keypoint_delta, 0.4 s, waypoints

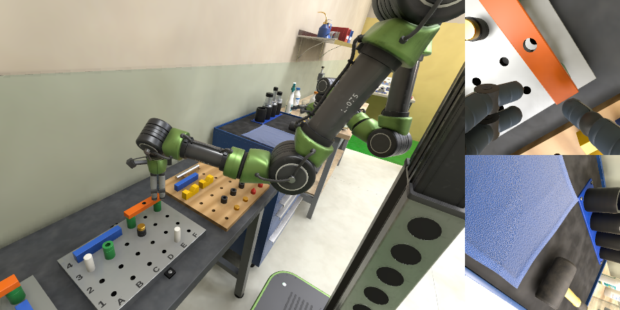R 383 345 1097, -33 67 67, -29 -74 60, 126, tips 0 -75 146, 12 74 147, -12 74 147. L -189 472 583, -1 100 -2, -27 2 96, 32, tips 0 25 145, 12 -24 147, -12 -24 147. Base. Camera 1439, 5 47 88, 99 -11 0

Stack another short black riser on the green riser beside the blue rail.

R500500500t500500500i500500500m500500500 L542501530541499501459499502t500500500i500500500m500500500 B500500500
